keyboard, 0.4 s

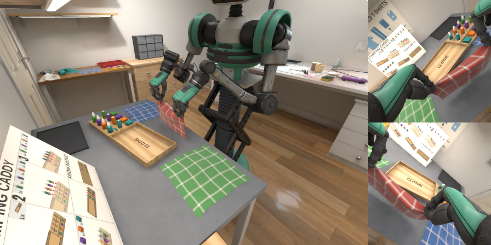R -131 358 829, 2 100 -4, -75 -1 -66, 0, tips 14 39 123, 22 47 125, 5 48 124, -10 43 56, -22 41 51. L -19 356 659, -3 100 4, 90 1 43, 0, tips 13 -43 124, 23 -43 123, 7 -52 126, -10 -43 56, -22 -42 51. Base. Camera 512, -1 52 85, 100 2 0

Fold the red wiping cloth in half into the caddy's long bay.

R> a13 r10 s11 q1 L> a9 r9 s9 q1
